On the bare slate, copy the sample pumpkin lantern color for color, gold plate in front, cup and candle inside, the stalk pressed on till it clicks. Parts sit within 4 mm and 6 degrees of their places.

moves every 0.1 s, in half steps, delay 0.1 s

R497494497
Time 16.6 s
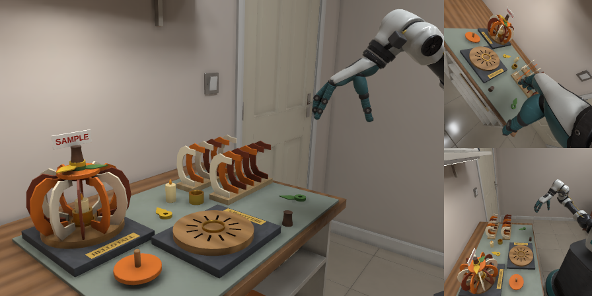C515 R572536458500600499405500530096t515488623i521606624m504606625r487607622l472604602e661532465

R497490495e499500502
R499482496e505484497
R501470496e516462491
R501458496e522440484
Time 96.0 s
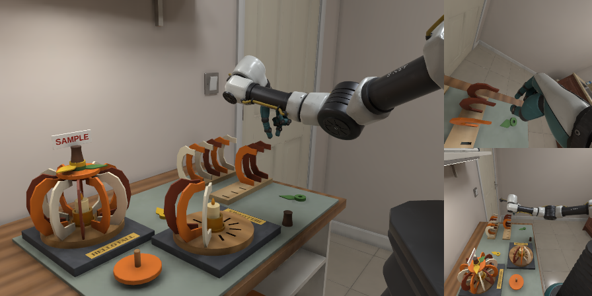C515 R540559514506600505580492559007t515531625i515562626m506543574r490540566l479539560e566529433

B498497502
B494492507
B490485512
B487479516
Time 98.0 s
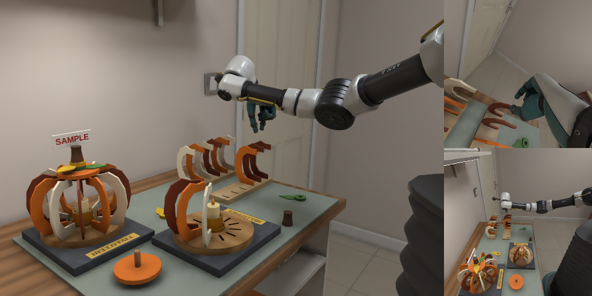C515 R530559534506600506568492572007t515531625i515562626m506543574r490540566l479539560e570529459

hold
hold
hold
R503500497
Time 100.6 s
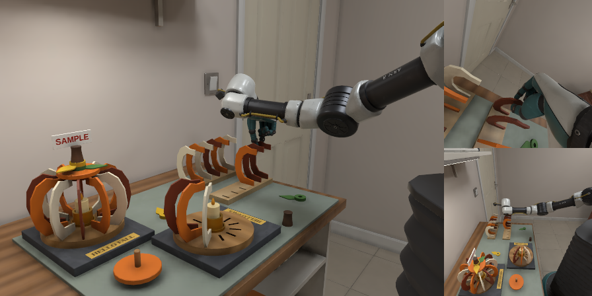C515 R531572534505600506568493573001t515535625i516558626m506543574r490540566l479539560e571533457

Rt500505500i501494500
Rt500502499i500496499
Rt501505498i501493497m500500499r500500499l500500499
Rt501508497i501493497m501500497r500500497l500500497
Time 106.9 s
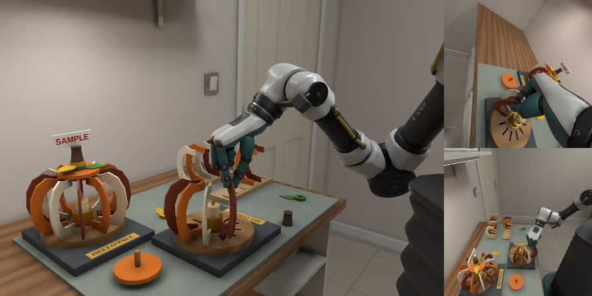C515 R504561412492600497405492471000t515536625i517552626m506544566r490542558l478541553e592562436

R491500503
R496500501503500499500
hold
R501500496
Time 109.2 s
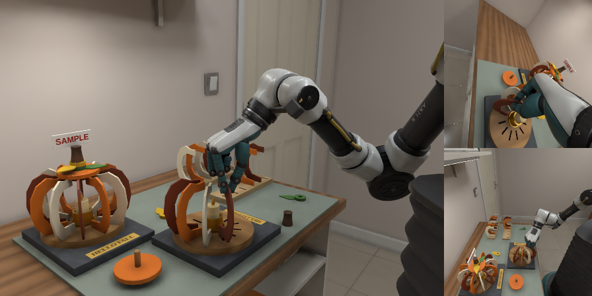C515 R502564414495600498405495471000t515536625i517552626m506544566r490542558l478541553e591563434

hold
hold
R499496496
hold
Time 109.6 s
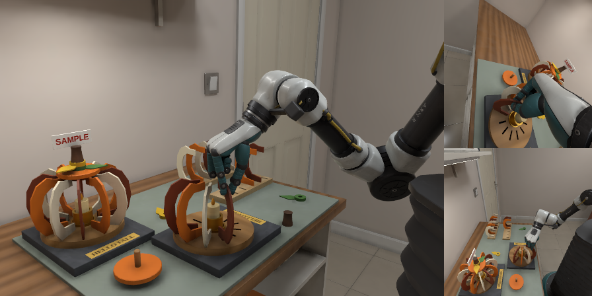C515 R502565414495600498405495471000t515536625i517552626m506544566r490542558l478541553e592563434

hold
R499500497
R499502497
R499504497
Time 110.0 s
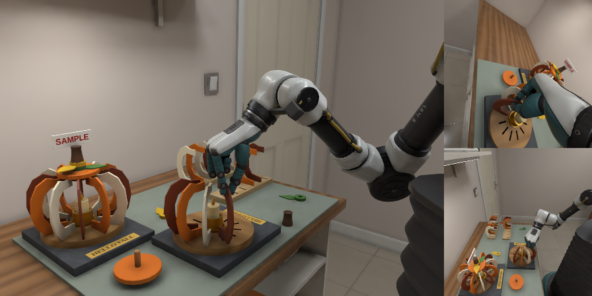C515 R502565414495600498405495471000t515536625i517552626m506544566r490542558l478541553e592563433

R501504498
R501504498
R501502498t500507498i500498499
Rt500503499i500499500
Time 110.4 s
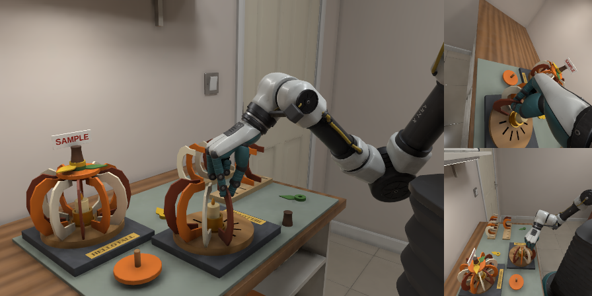C515 R502566414495600498405495471000t515537625i517552626m506544566r490542558l478541553e592564433

Rt500499500i500501500
Rt500497500i499503501
Rt500495500i499505501
Rt500492499i498514500m500499504r500500502l500499502
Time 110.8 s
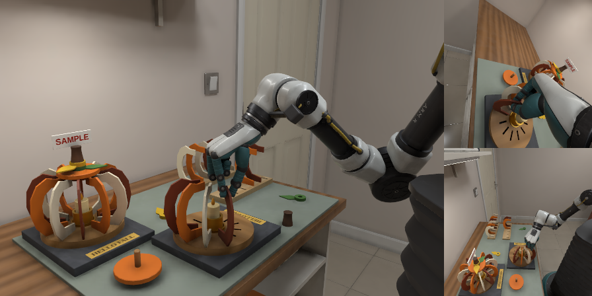C515 R502567414495600498405495471000t515534625i516553626m506544566r490542558l478541553e593564433

Rt501495499i499511499m500500506l500498503
Rt500500499i499506499m500500506r500499506l500499502
Rt500503500m500500502l500500502
Ri500499500m500500502r500499505l501500502
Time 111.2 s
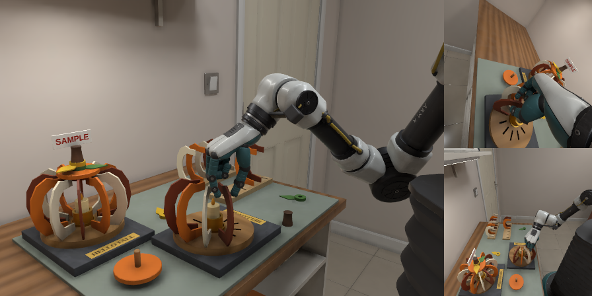C515 R502567414495600498405495471009t515529624i515563626m506544572r490541562l478540556e593564433

Rm500500502
R499492496l500500502
R499484496m500500502l500500502
R499470497
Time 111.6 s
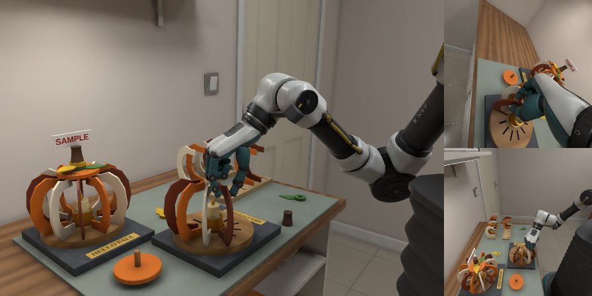C515 R502566414495600498405495471006t515531624i515562625m506544573r490540566l478540558e592564433

R499460497
R497450501
R494448504500498500500
R485462520504494499500
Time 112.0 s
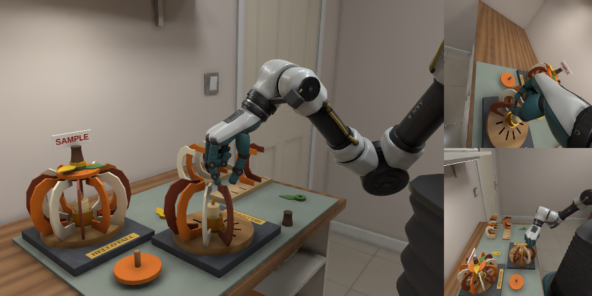C515 R502559414495600499405494471006t515531624i515562625m507544574r490540566l478540559e589561436

R475484536506490502500
R468502552508486503500
R465510566509484505500
R463510578511482506500
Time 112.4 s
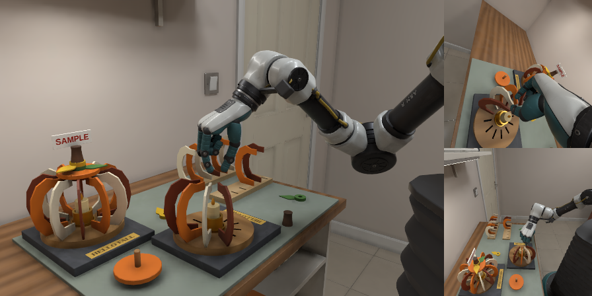C515 R497556422494600502407495463006t515531624i515562625m507544574r490540566l478540559e587553447

R464508587510482508500
R470504583510482508500
R477502575508484507500
R484500560506488506500
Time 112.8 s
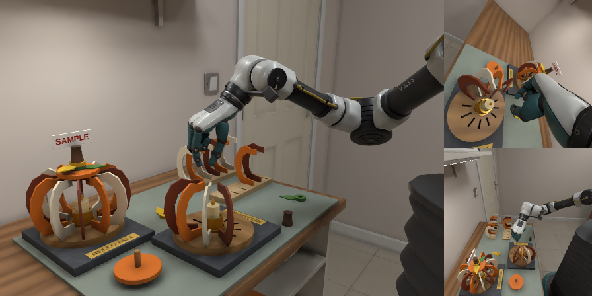C515 R491558439489599508412494452006t515531624i515562625m507544574r490540566l478540559e590539460

R490500547506492506500
R494500530505494504500
R496500518503496503500
R497498508
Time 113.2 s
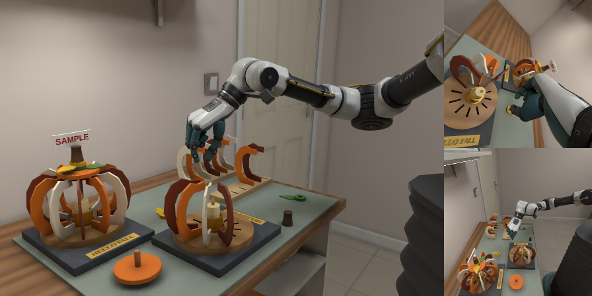C515 R489559448486598511416493447006t515531624i515562625m507544574r490540566l478540559e592531465

R499498502
hold
hold
B500497500
B501489500
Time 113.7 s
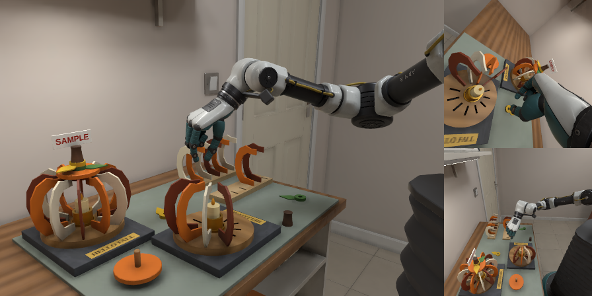C515 R488559449485598511416493447006t515531624i515562625m507544574r490540566l478540559e593530466

B503478500
R500500506 B505467500
B506460500
B506455500
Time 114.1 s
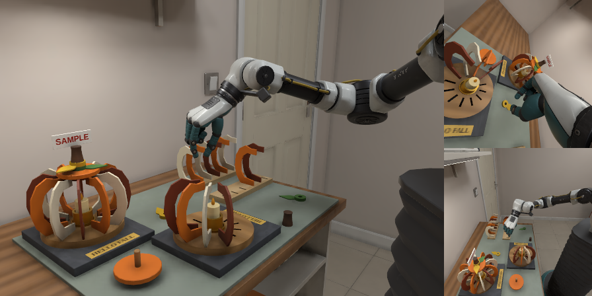C515 R487559459485598511416493447006t515531624i515562625m507544574r490540566l478540559e592530474

B506456500
B505461500
B504469500
B502480500
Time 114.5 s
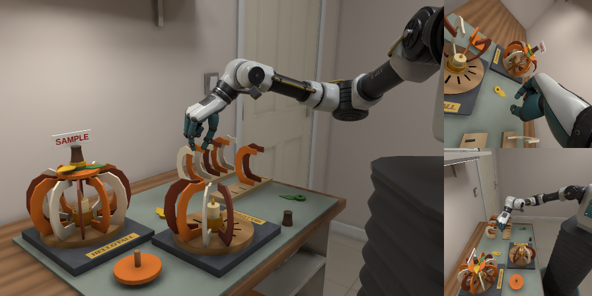C515 R484560478485598510416493447006t515531624i515562625m507544574r490540566l478540559e589530492

hold
hold
hold
hold
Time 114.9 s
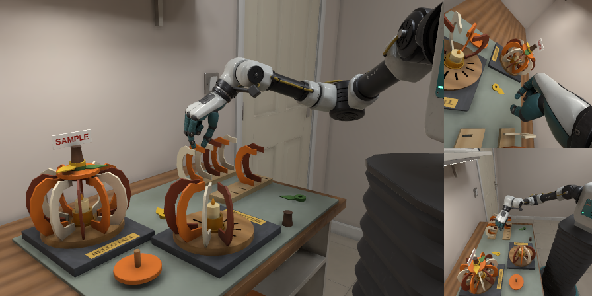C515 R484559479485598511416493447006t515531624i515562625m507544574r490540566l478540559e588531496

hold
hold
hold
hold
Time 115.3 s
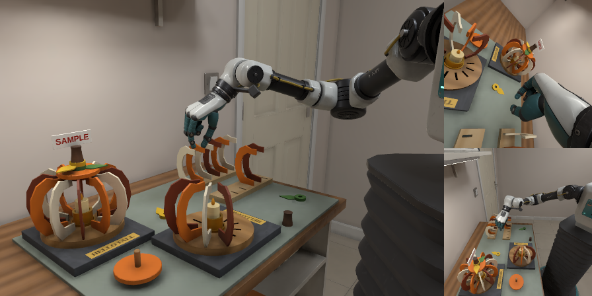C515 R484559480485598511416493447006t515531624i515562625m507544574r490540566l478540559e589530497

hold
R497496501
R494498511502498501500
R488498523503494503500
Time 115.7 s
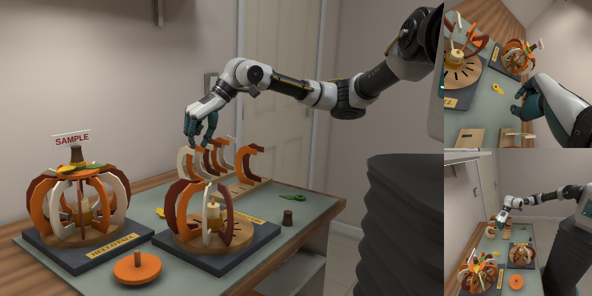C515 R484559481485598511416493446006t515531624i515562625m507544574r490540566l478540559e588530496

R482498534505492504500
R476500551505488504500
R472500564506486506500
R468500578508482509500
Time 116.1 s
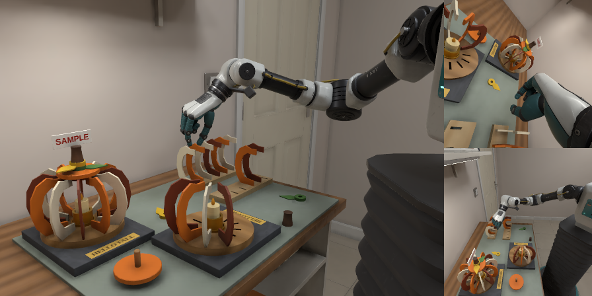C515 R480559489482598512420493441006t515531624i515562625m507544574r490540566l478540559e586531496

R465500585509482510500
R468500584509482510500
R475500576508482509500
R483502562508484509500
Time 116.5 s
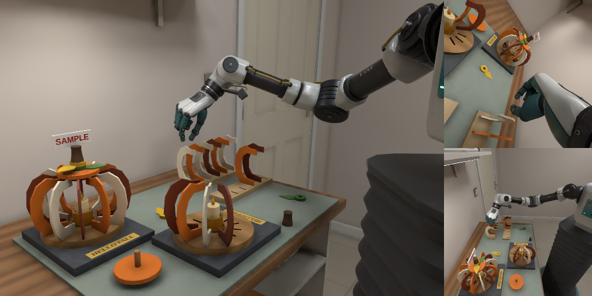C515 R474560505474595515428491432006t515531624i515562625m507544574r490540566l478540559e577531493

R487502551506488506500
R494502532504492506500
R496500518
R500498506
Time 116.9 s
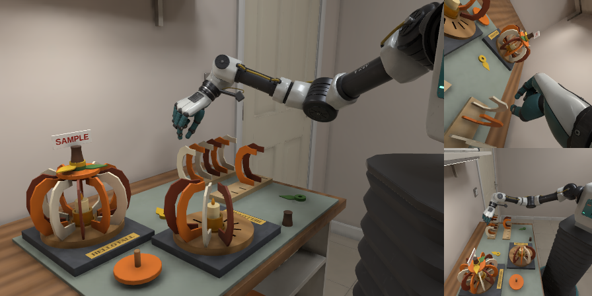C515 R471561514469594515434490426006t515531624i515562625m507544574r490540566l478540559e570530491

R501496503502500501500
R503496499
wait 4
R504494499
hold
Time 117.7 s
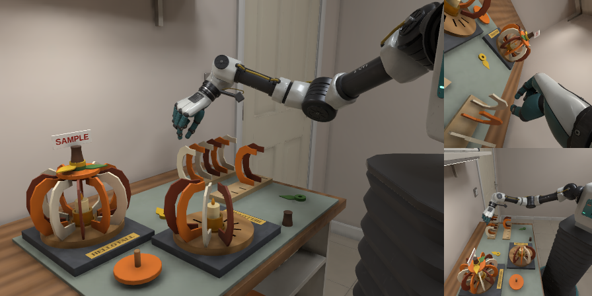C515 R471561515469594516434491426006t515531624i515562625m507544574r490540566l478540559e569530491

hold
hold
R501506496
R501516496
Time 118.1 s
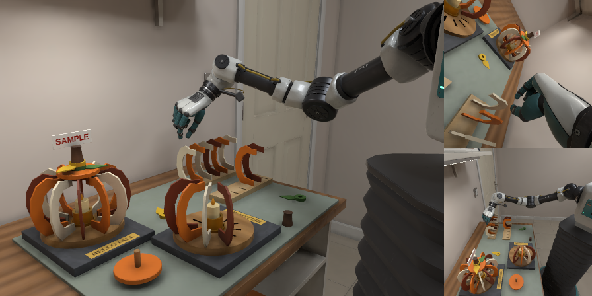C515 R471561516469594516434491426006t515531624i515562625m507544574r490540566l478540559e570529491

R501528496
R501534496
R501536496
R503532497
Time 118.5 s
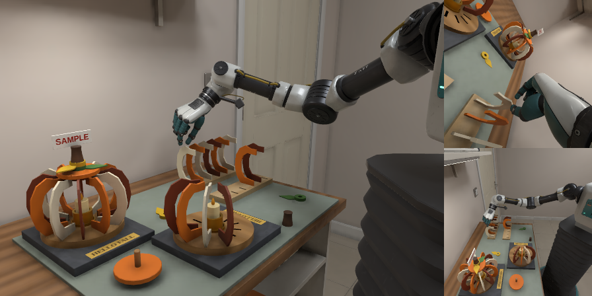C515 R471567515469594516434490426006t515531624i515562625m507544574r490540566l478540559e570531490

R503522499
R503512497
hold
R503498497
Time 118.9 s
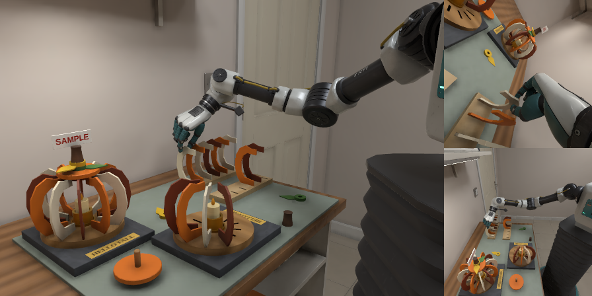C515 R471572515469594516434491426006t515531624i515562625m507544574r490540566l478540559e569533489

hold
Rt500505500i501495500
hold
Rt500505500i501495500
Rt500505500i500495500
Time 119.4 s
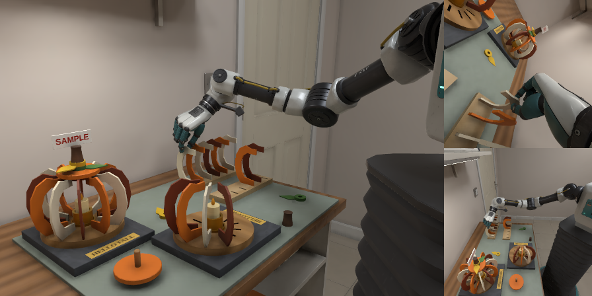C515 R471572516469594516434491426000t515535624i516558626m507544574r490540566l478540559e569533489

Rt500504500i500495500
Rt500504500i501495500
Rt500502499i501496499
Rt500507497i501493497m500500497r500500498l501500498
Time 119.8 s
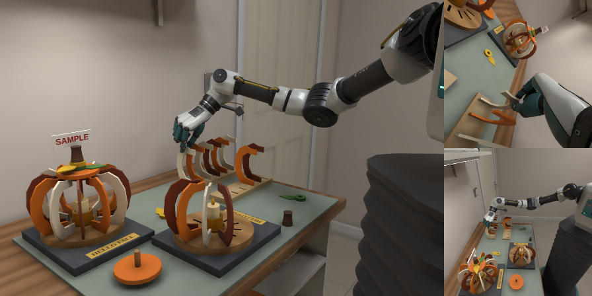C515 R471572515469594516434491426000t515538625i516555627m507544574r490540566l478540559e569533489

Rt501507497r500500497
R501490498t501509498i501492498m500500497l501500497
R501482496i501492498m500500497r500500497
R501472496m500500497r500500497l500500498
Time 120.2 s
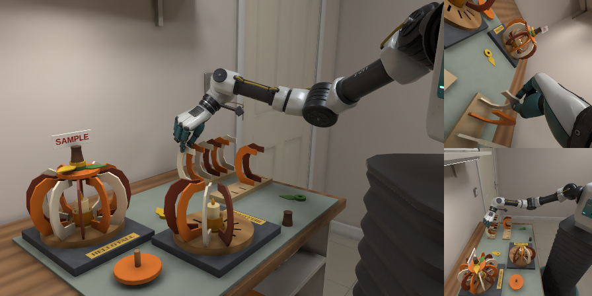C515 R471571516469594516434490426000t515539624i516555626m507544571r490540563l479540557e569533489

R504464495m500500497l500500498
R502456488500498500500m500500497r500501497l500500498
R501452477500494500500
R496458454500490500500m500500497l500501499
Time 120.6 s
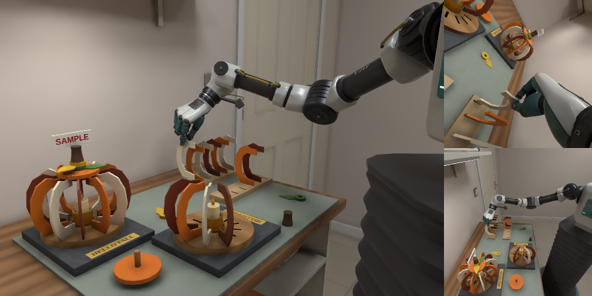C515 R471565514469594516434491425000t515539625i516554626m507544567r491541560l479540554e570531490

R495470433500486500500
R495480408500482500500
R496484393500480500500r499501499l500500499
R498486386500478500500
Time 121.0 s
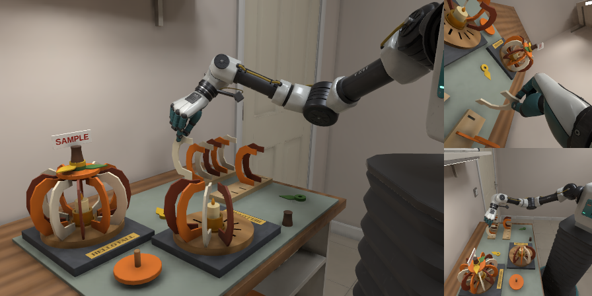C515 R469560501467594513442491419000t515539625i516554626m507544565r491541559l479541553e570532489

R500488380498478499500
R505488379498478499500
R507488380500478500500
R510488381500478500500
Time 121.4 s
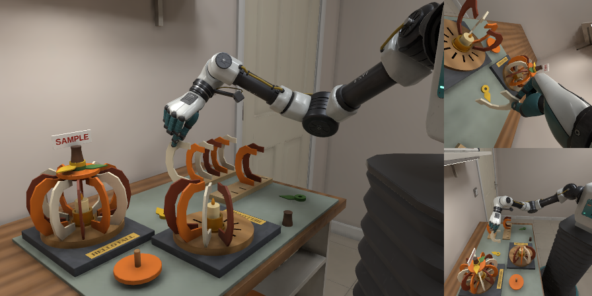C515 R469558478466594508454491412000t515539625i516554626m507544565r490542558l478541553e568539484

R513490380500478500500
R517494381498478499500
R517500386498480499500
R519508399500482500500
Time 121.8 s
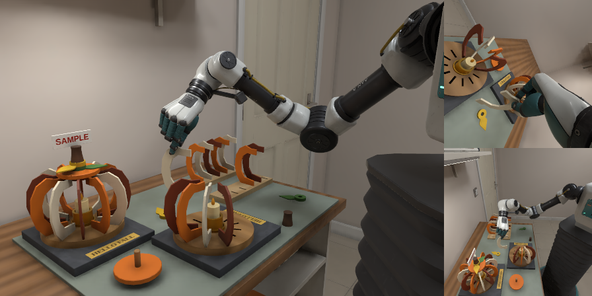C515 R471557455465594503468491406000t515539625i516554626m507544565r490542558l478541553e564547475

R517514411500484500500
R515514429500486500500
R512512445498490499500
R510508463500494500500
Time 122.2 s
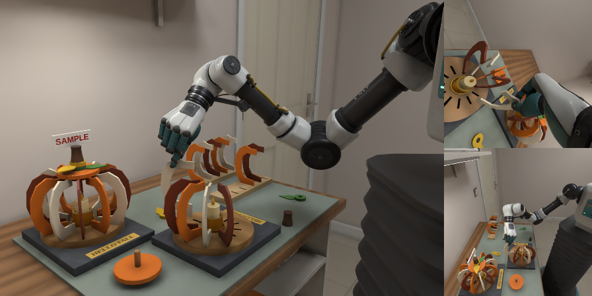C515 R474560439465594499478491403000t515539625i516554626m507544565r490542558l478541553e562555462

R508504475500496500500
R504500487
hold
hold
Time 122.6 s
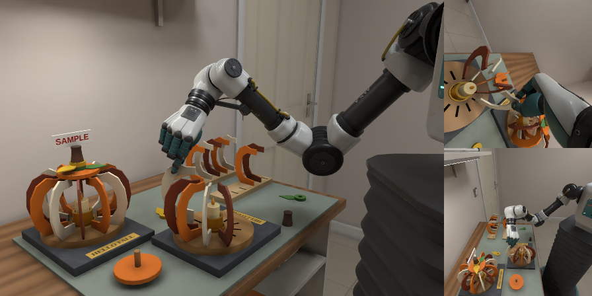C515 R475561435465594498480490403000t515539625i516554626m507544565r490542558l478541553e562557458

hold
R507496498
R511498497
R514498496
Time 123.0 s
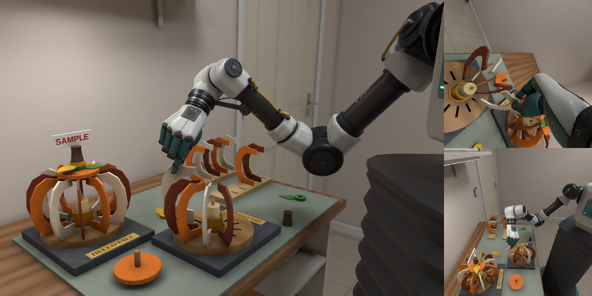C515 R475561435465594498480490403000t515539625i516554626m507544565r490542558l478541553e562557458

R512498496498498499500
R508500496
hold
hold
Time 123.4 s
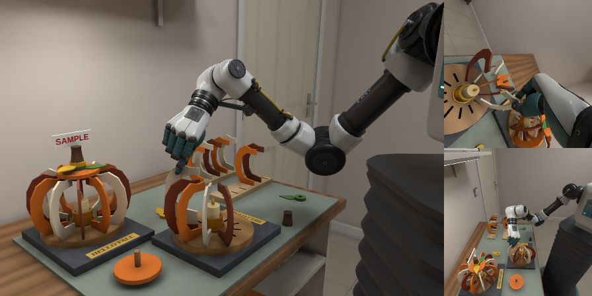C515 R477562435465594497481490402000t515539625i516554626m507544565r490542558l478541553e564557459

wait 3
R501500498
R501502498
R501504496
R501504496
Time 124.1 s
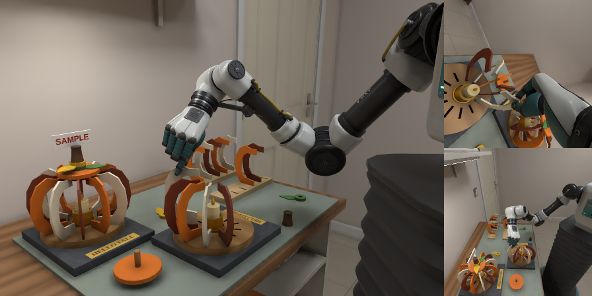C515 R477562435465594497481490402000t515539625i516554626m507544565r490542558l478541553e564558459

hold
R501502498
R501502498
R501504498
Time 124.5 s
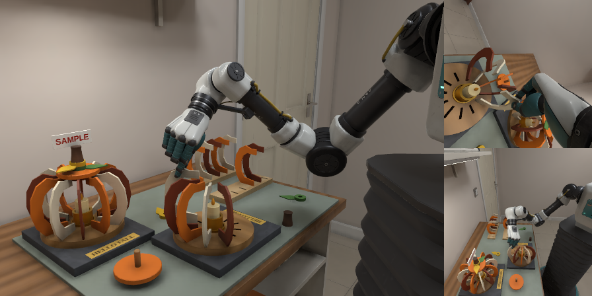C515 R477563435465594497481490402000t515539625i516554626m507544565r490542558l478541553e564558459

hold
hold
hold
R505500497
R505506497
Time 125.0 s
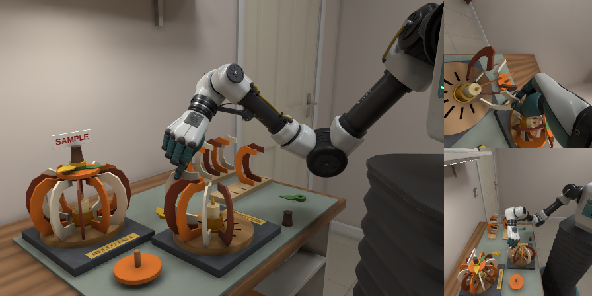C515 R477564435465594497481490402000t515539625i516554626m507544565r490542558l478541553e564558458

R505508497
R503508499
R503506499
R503504499t502506498i501494498
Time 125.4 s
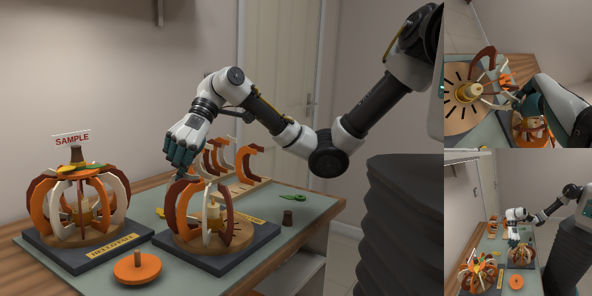C515 R477566435465594497481490402000t515539625i516554626m507544565r490542558l478541553e565559458

Rt500502499i500498499
Rt500499500i500501500
Rt500497500i500503500
Rt500495500i499505500
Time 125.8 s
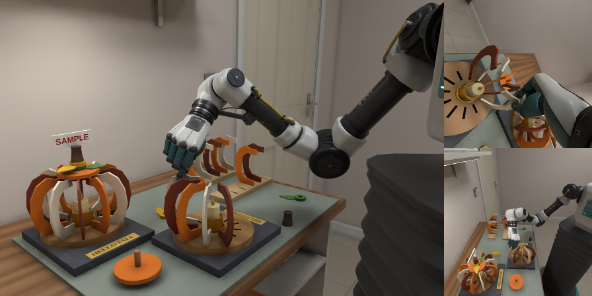C515 R477567435465594497481490402000t515538625i516556626m507544565r490542558l478541553e566559458

Rt500491500i499509499m500500502r500500502l500500502
Rt500495500i499506500r500500504
Rm500500507r500499504l500499505
Ri500499500r500500504
